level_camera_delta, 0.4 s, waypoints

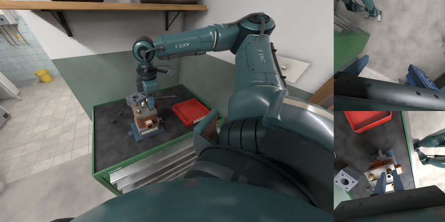R -68 293 370, 0 100 0, 37 0 -93, 19. L -520 187 -157, 0 100 0, -70 0 -72, 110. Base. Head -46 42. Camera 462, 0 67 74, 100 0 0

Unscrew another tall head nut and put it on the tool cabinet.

R500499500500488500482 L500500500 B500500500 E500500
